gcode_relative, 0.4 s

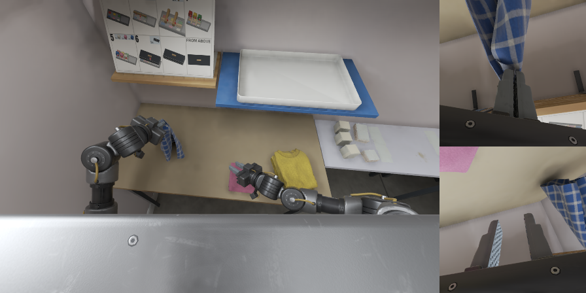R 427 -68 901, 62 59 -51, -58 79 21, 30. L 538 239 1078, 79 -16 -60, 42 84 34, 2. Base. Head 0 60. Camera 117 0 1621, 50 0 -87, 0 -100 0

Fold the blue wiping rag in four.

T1 G91 G1 X16.5 Y46.9 Z-0.7 A0.6 B-10.4 C9.8 S29.7
T2 G91 G1 X6.5 Y-45.5 Z48.2 A8.1 B-4.6 C-12.1 S4.9
